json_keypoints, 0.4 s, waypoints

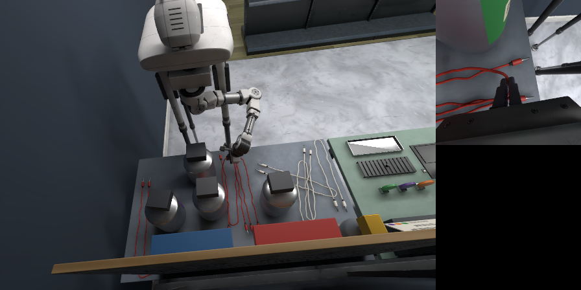R 430 141 810, -24 -36 -90, -96 -3 27, 5. Base. Camera 1035 129 1910, -54 -3 -84, 8 99 -9
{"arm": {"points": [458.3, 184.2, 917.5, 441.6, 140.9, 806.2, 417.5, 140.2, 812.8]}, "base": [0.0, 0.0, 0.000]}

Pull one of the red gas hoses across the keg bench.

{"arm": {"points": [442.5, 188.5, 880.2, 419.1, 139.8, 772.6, 399.8, 139.5, 778.8]}, "base": [-0.7, 0.0, 0.000]}
